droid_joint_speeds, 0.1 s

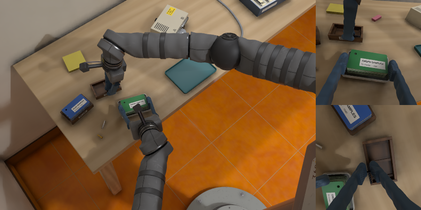R joints 69 13 -68 34 -136 88 -57, 729 -191 791, 10 11 -99, 76 -65 0, 7. L joints 59 12 -94 81 20 -36 -109, 613 -166 799, 59 -61 -53, -72 -69 0, 89. Camera 374 251 1773, 15 -42 -90, -91 -41 3

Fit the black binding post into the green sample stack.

[0.02, 0.18, 0.01, 0.34, 0.05, 0.13, -0.01, 1.00, 0.00, 0.00, 0.00, 0.00, 0.00, 0.00, 0.00, 0.35]
